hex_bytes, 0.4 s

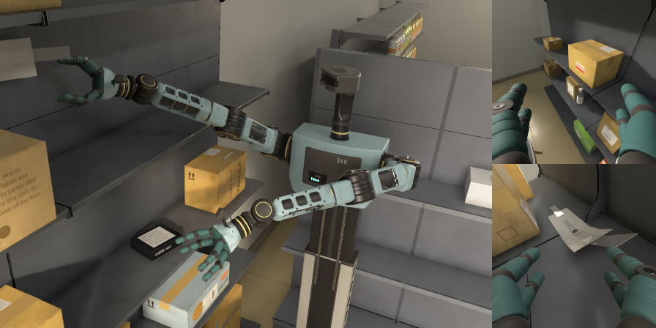R -448 325 1172, -77 -25 -58, -6 -88 46, 81, tips 19 -50 132, 19 48 132, -19 49 132, -19 -49 132. L -103 730 983, -80 34 -50, -53 0 85, 112, tips 19 66 131, 19 -66 131, -19 -66 131, -19 66 131. Camera 2069, 2 42 91, 100 -5 0

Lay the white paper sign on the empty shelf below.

8768348127F88A8AFD67480086F7FE800774802800769802800897802800800800800800800000800800800800800800800800800800800800
